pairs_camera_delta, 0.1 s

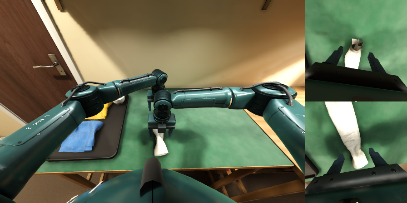R 37 154 502, 1 75 67, 100 -1 0, 76. L 29 43 620, 0 74 68, 100 1 -1, 76. Base. Head 0 42. Camera 1309, 0 -74 -67

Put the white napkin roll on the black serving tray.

R: position x=+0 y=+14 z=+11 rotation rx=+0.0 ry=+0.3 rz=-0.4 | L: position x=-1 y=+16 z=+13 rotation rx=+0.0 ry=+0.3 rz=-0.4 | base forward=+0 left=+0 turn_left=+0.0 | head pan=+0.1 tilt=+0.0
